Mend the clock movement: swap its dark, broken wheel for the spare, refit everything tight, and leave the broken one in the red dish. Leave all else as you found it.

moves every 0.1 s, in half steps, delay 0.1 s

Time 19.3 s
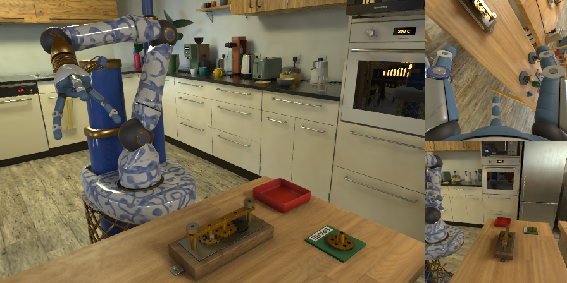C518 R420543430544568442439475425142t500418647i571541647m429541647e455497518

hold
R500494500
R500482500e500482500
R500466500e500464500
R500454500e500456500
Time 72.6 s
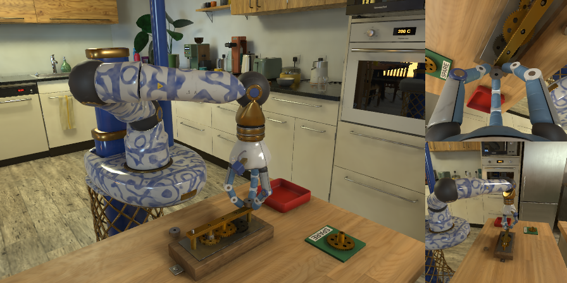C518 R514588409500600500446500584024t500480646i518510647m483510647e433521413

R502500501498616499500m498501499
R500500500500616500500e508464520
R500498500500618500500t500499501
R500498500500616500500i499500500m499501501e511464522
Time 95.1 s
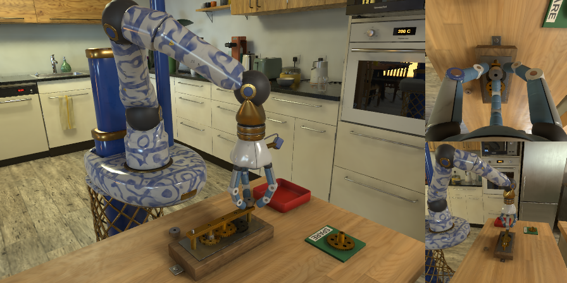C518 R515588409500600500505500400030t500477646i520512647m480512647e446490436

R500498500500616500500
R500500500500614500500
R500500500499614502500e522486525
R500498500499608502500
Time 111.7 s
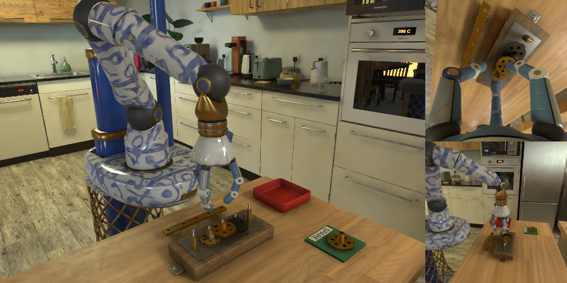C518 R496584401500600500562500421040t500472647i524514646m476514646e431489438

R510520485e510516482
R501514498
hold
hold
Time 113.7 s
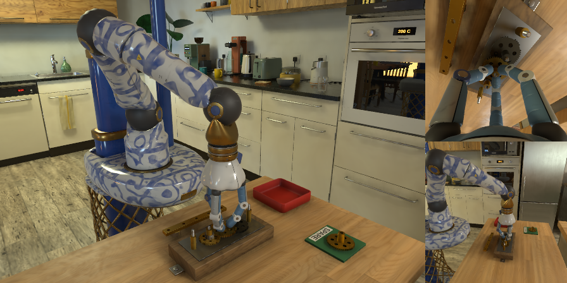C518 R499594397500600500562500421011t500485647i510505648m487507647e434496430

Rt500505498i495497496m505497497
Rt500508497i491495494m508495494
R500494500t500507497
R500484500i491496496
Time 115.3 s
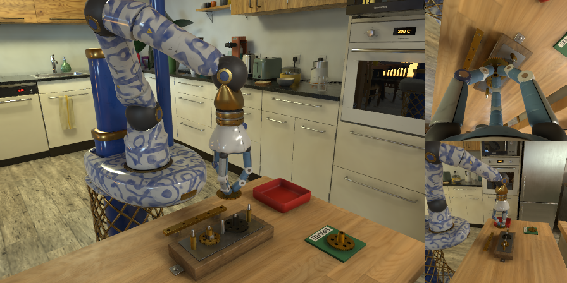C518 R504582414500600499562499421009t500487646i509505646m488507646e435486442

R526524590
R525534585
R518552563
R510568538
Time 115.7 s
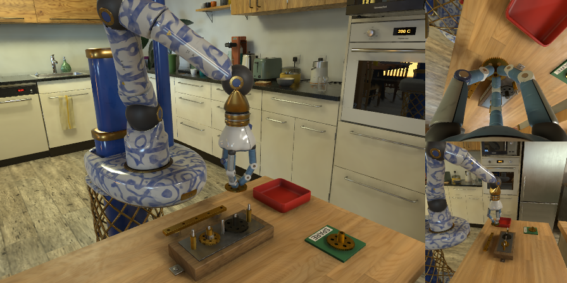C518 R509588434500600499562499421009t500487646i509505646m488507646e441482447

R505562518
R504546505
R500530500
R498520499
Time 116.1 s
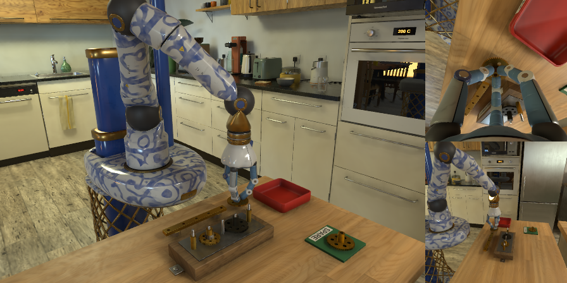C518 R510602437500600500562500421009t500487646i509505646m488507646e448486442

hold
R500500500
hold
hold
R500500500500498500500t500502499i496499498m504498498e496504492
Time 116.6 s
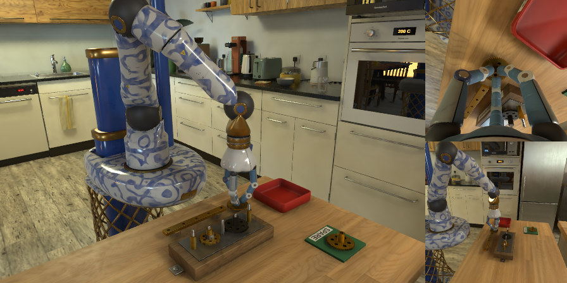C518 R510603437500600500562500421009t500487646i509505646m488507646e449487441

Rt500499500i499500500m501500500
Ri501500500m499500500
Rt500499500i501501500m498501500
Rt500498500i502501500
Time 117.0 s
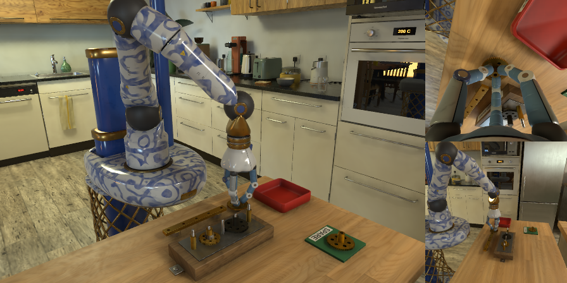C518 R510603437500600500562500422012t500486646i510505647m487508647e448487441

R500498500t500497500i503502500m498502500
R500494500t500491500i510506500m493504500
R500488500t500488500i513508500m490506500
R500480500
R500474500i506504500
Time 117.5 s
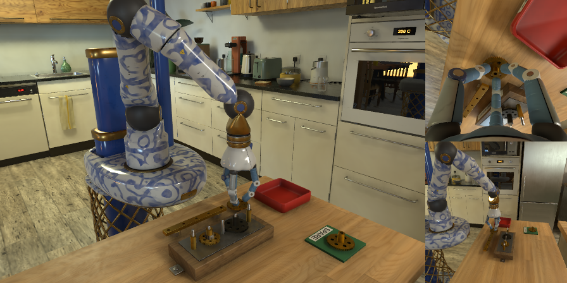C518 R510601437500600500562500422027t500477646i518510647m481511646e448487441

R499464497
R500454493m499500500
R497444476
R494440455e469496506
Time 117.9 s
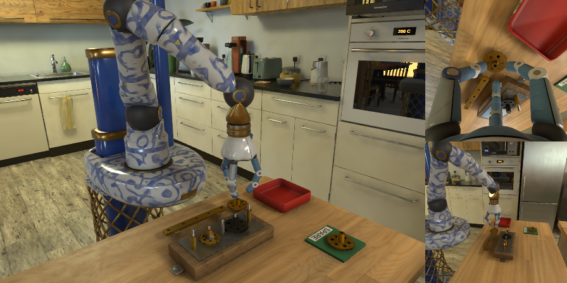C518 R510592436500600500562500422039t500472646i524514647m476514646e443483447

R491456431
R488478414
R488490407
R488496407
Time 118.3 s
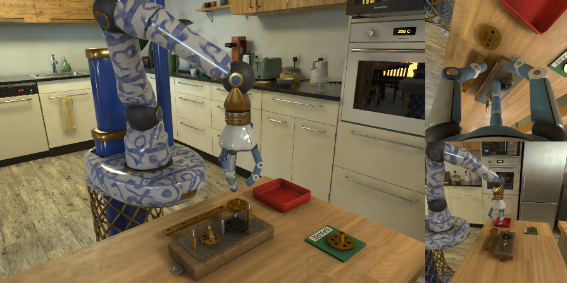C518 R509584423500600500562500422039t500472646i524514647m476514646e439485444

R490504416
R493510432e496530463
R495514461
R496518485
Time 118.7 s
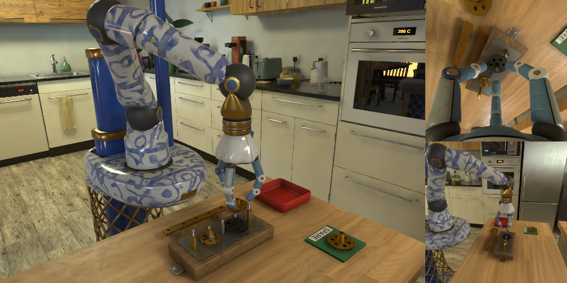C518 R507585403500600501562500422039t500472646i524514647m476514646e438492434

R501512498
R502504501
R500500500
hold
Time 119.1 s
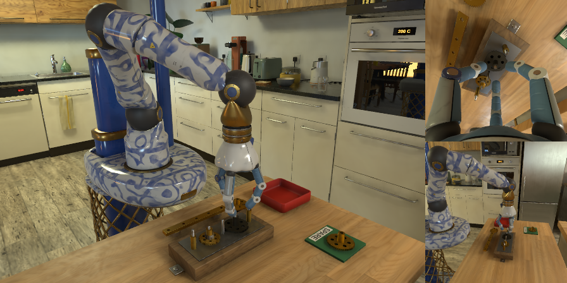C518 R507587402500600500562500422039t500472646i524514647m476514646e438493433

R500500500t500502500i498499500m502499500
R500510500t500504500i496497500m504498500
R500520500
R500530500t500504500i496497500m504498500
R500536500t500504500i496498500m504498500
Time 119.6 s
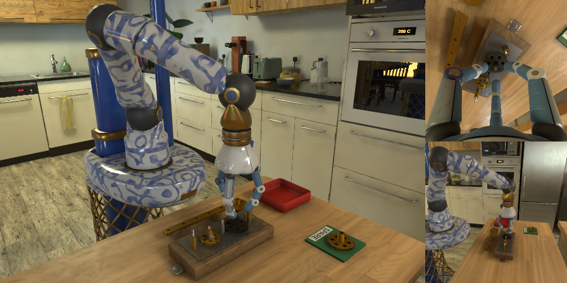C518 R507589402500600500562500422033t500475646i521512647m479512646e439493432

R500530500t500504500i495498500m504498500
R500520500t500504500i495498500m504498500
R499508502t500504500i495497500m504497500
R500502500t500504500i496497500m504497500
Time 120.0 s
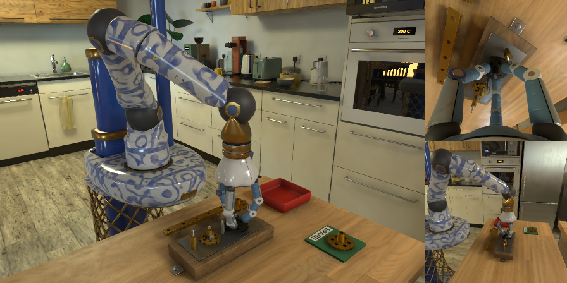C518 R507596402500600500562500422023t500480646i516510647m483510646e440496430

Rt500504500i495497500m504497500
Rt500504500i495497500m504498500
Rt500504501i495497500m504498500
Rt500504501i495497500m505498500
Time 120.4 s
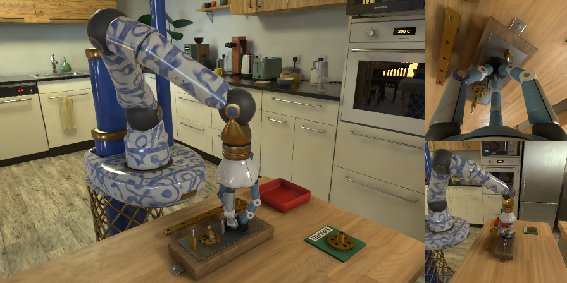C518 R507596402500600500562500422012t500485646i511506647m487507647e440496430

Rt500501499i497498498m503498498
Rt500504497i493496495m507496496
Rt500506496i491495494m509495494
hold
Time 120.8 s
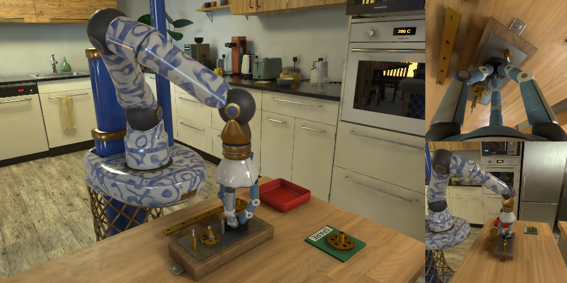C518 R507596402500600500562500422010t500486647i510505647m488507647e440496430

hold
R500492500i492497496m507495496
R500484500
R499476502
